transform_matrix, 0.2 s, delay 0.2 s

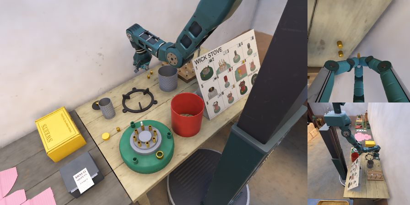R 573 18 106, 51 -15 -84, 86 8 51, 2, tips 0 -7 151, 7 4 152, -11 6 152. Base. Camera -197 460 707, 58 -37 -72, -61 -79 -9
matrix: 0.007 0.857 0.515 0.573 0.985 0.082 -0.151 0.018 -0.172 0.508 -0.844 0.106; gripper: 0.002; thumb: 0.000 -0.007 0.151; index: 0.007 0.004 0.152; middle: -0.011 0.006 0.152
base: 0.000 0.000 0.000

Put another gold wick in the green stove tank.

matrix: 0.198 0.829 0.523 0.554 0.974 -0.108 -0.197 0.052 -0.107 0.548 -0.829 0.104; gripper: 0.000; thumb: 0.000 0.003 0.145; index: -0.008 -0.004 0.142; middle: 0.006 -0.003 0.143
